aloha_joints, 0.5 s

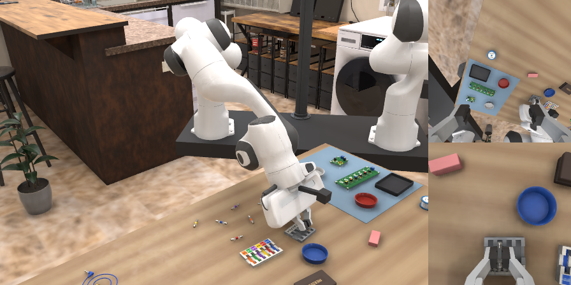R joints -1 59 36 88 -34 17 -193, 731 34 29, 28 42 -86, 83 -56 0, 5. L joints 2 -3 1 121 0 62 77, 593 334 277, 0 0 -100, 96 -27 0, 80. Camera 1578 18 678, -87 -21 -45, -22 98 -4
[0.030, -0.048, 0.017, 2.111, 0.006, 1.076, 1.341, 1.00, -0.023, 1.029, 0.621, 1.531, -0.585, 0.302, -3.376, 0.07]

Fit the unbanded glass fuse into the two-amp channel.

[0.030, -0.048, 0.017, 2.111, 0.006, 1.076, 1.341, 1.00, -0.017, 1.042, 0.614, 1.524, -0.591, 0.293, -3.374, 0.08]
